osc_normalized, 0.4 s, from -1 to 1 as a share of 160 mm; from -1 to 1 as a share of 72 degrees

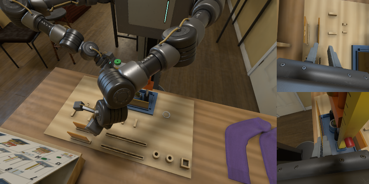R 365 -59 907, -1 78 -62, 100 2 0, 3. L 636 -95 912, -10 -51 -86, -98 17 1, 28. Base. Camera 829 128 1442, -59 -14 -80, -26 96 2

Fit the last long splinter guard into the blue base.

[0.000, 0.009, -0.003, -0.004, 0.000, -0.007, 1.00, 0.031, -0.077, -0.057, -0.033, 0.003, 0.092, 0.49, 0.000, 0.000, 0.000]
